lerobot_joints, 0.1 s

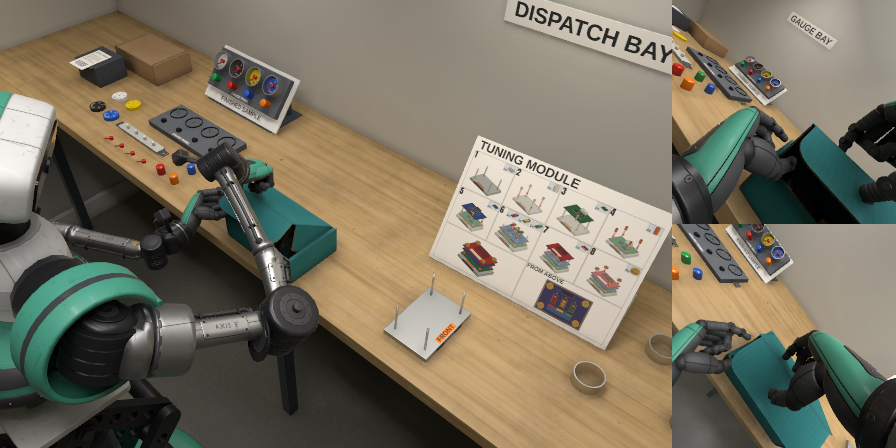R joints 66 23 -60 107 37 -86 44, 503 30 1034, 8 0 -100, 92 40 7, 34, tips 15 13 124, 15 80 125, 6 44 74, -10 40 66, -22 39 59. L joints 23 42 -61 117 -56 -68 171, 510 106 975, 86 -50 -11, -51 -84 -17, 15, tips 15 -26 125, 16 -68 126, 7 -42 69, -10 -42 61, -22 -41 55. Torso joints 297. Base. Camera -103 -790 1886, 54 50 -68, 68 -73 0
{"right_j1.pos": 66.0, "right_j2.pos": 22.5, "right_j3.pos": -59.9, "right_j4.pos": 107.4, "right_j5.pos": 37.4, "right_j6.pos": -86.3, "right_j7.pos": 43.7, "right_grip.pos": 35, "right_thumb_x.pos": 15.1, "right_thumb_y.pos": 13.3, "right_thumb_z.pos": 124.1, "right_index_x.pos": 15.2, "right_index_y.pos": 80.3, "right_index_z.pos": 124.9, "right_middle_x.pos": 6.0, "right_middle_y.pos": 43.7, "right_middle_z.pos": 74.0, "right_ring_x.pos": -9.6, "right_ring_y.pos": 39.8, "right_ring_z.pos": 65.6, "right_little_x.pos": -21.6, "right_little_y.pos": 38.9, "right_little_z.pos": 59.3, "left_j1.pos": 22.7, "left_j2.pos": 42.0, "left_j3.pos": -60.8, "left_j4.pos": 116.7, "left_j5.pos": -56.1, "left_j6.pos": -68.2, "left_j7.pos": 171.1, "left_grip.pos": 15, "left_thumb_x.pos": 15.3, "left_thumb_y.pos": -25.6, "left_thumb_z.pos": 124.8, "left_index_x.pos": 15.8, "left_index_y.pos": -68.2, "left_index_z.pos": 125.7, "left_middle_x.pos": 6.7, "left_middle_y.pos": -42.4, "left_middle_z.pos": 69.2, "left_ring_x.pos": -9.8, "left_ring_y.pos": -42.5, "left_ring_z.pos": 60.9, "left_little_x.pos": -21.8, "left_little_y.pos": -40.8, "left_little_z.pos": 55.1, "t1.pos": 297.1, "forward.pos": 0.0, "left.pos": 0.0, "turn_left.pos": 0.0}

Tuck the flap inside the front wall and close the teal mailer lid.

{"right_j1.pos": 66.0, "right_j2.pos": 22.5, "right_j3.pos": -60.0, "right_j4.pos": 107.5, "right_j5.pos": 37.3, "right_j6.pos": -86.2, "right_j7.pos": 43.8, "right_grip.pos": 35, "right_thumb_x.pos": 15.3, "right_thumb_y.pos": 13.5, "right_thumb_z.pos": 124.2, "right_index_x.pos": 15.2, "right_index_y.pos": 80.4, "right_index_z.pos": 124.9, "right_middle_x.pos": 5.7, "right_middle_y.pos": 43.7, "right_middle_z.pos": 74.2, "right_ring_x.pos": -9.6, "right_ring_y.pos": 39.9, "right_ring_z.pos": 65.4, "right_little_x.pos": -21.5, "right_little_y.pos": 38.9, "right_little_z.pos": 59.4, "left_j1.pos": 19.8, "left_j2.pos": 47.9, "left_j3.pos": -60.5, "left_j4.pos": 122.8, "left_j5.pos": -55.7, "left_j6.pos": -68.4, "left_j7.pos": 169.7, "left_grip.pos": 15, "left_thumb_x.pos": 14.9, "left_thumb_y.pos": -25.3, "left_thumb_z.pos": 124.8, "left_index_x.pos": 15.3, "left_index_y.pos": -69.3, "left_index_z.pos": 125.6, "left_middle_x.pos": 6.2, "left_middle_y.pos": -42.5, "left_middle_z.pos": 72.7, "left_ring_x.pos": -9.8, "left_ring_y.pos": -43.0, "left_ring_z.pos": 62.1, "left_little_x.pos": -20.8, "left_little_y.pos": -38.9, "left_little_z.pos": 58.8, "t1.pos": 297.1, "forward.pos": 0.0, "left.pos": 0.0, "turn_left.pos": 0.0}
